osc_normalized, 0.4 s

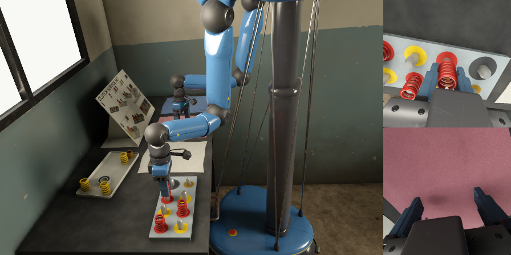R 390 10 830, 0 0 -100, 0 -100 0, 94. L 170 541 865, 0 0 -100, 37 -93 0, 32. Base. Camera -333 1206 1545, 43 -77 -48, -89 -44 -9

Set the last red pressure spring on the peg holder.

[0.000, 0.000, 0.000, 0.000, 0.000, 0.000, -1.00, -0.002, 0.003, -0.064, 0.000, 0.000, 0.000, 0.44, 0.000, 0.000, 0.000]
